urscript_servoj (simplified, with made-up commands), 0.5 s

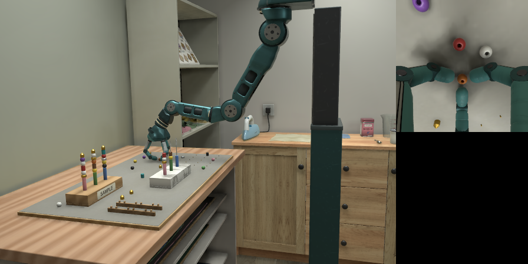R joints 0 23 76 13 -62 159, 578 20 14, 0 -1 -100, -95 -31 1, 25, tips 0 -21 136, 18 10 136, -18 10 136. Torso joints 763. Base. Camera -104 1545 405, 31 -94 -16, -95 -31 -3
servoj([0.0012, 0.4081, 1.3235, 0.2252, -1.0739, 2.7772])
rq_move(212)
set_thumb([0.000, -0.021, 0.136])
set_index([0.018, 0.010, 0.136])
set_middle([-0.018, 0.010, 0.136])
set_torso([0.763])
set_base([0.000, 0.000, 0.0000])

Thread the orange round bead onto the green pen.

servoj([0.0018, 0.4086, 1.3018, 0.2293, -1.0515, 2.7705])
rq_move(225)
set_thumb([0.000, -0.016, 0.137])
set_index([0.014, 0.008, 0.137])
set_middle([-0.014, 0.008, 0.137])
set_base([0.000, 0.000, -0.0002])
